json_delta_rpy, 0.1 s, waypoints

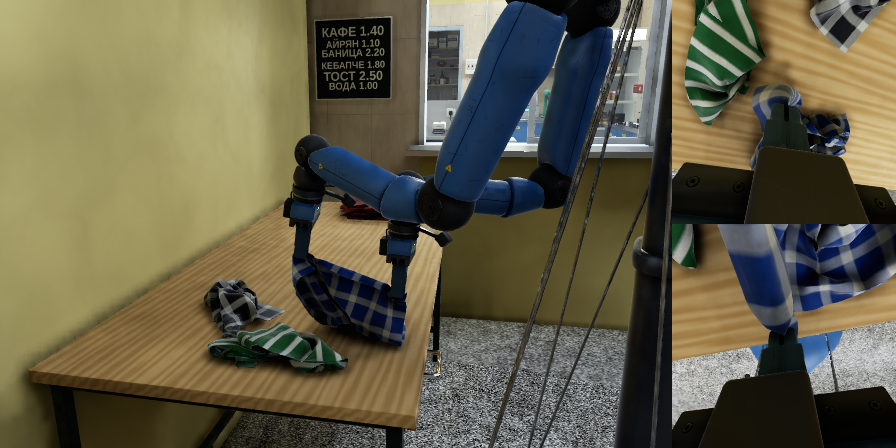R 375 45 929, 7 5 -100, 28 -96 -3, 2. L 573 120 1009, 20 -4 -98, 38 -92 12, 3. Base. Camera -99 1049 1359, 51 -82 -25, -85 -53 -2

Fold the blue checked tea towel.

{"right": {"position": {"x": 7.3, "y": -25.3, "z": 35.4}, "rotation": {"roll": -0.1, "pitch": -2.5, "yaw": 4.0}, "grip": 0.00}, "left": {"position": {"x": 8.4, "y": -3.4, "z": 11.3}, "rotation": {"roll": -0.4, "pitch": 0.9, "yaw": 0.3}, "grip": 0.00}, "base": {"forward": -0.1, "left": -0.3, "turn_left": 0.0}}
